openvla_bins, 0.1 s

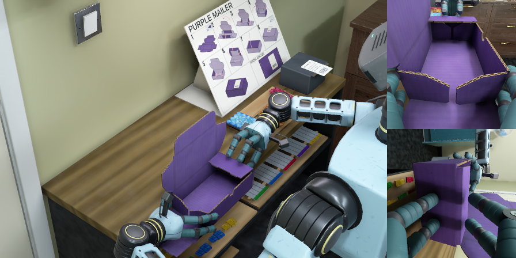R 116 87 1582, -58 68 -45, -16 -64 -75, 35, tips 19 -23 131, 19 28 132, -19 25 131, -19 -24 131. L -7 203 1470, 59 -22 78, 79 37 -49, 112, tips 18 69 129, 19 -67 131, -19 -69 130, -19 69 130. Base. Camera 1879, 1 -80 -61

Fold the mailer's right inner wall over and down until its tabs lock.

128 129 127 135 131 125 73 128 128 128 128 128 128 128 125 128 128 128 128 128 128 128 128 128 128 238 128 128 128 128 128 128 128 128 128 128 128 128 128 128 128
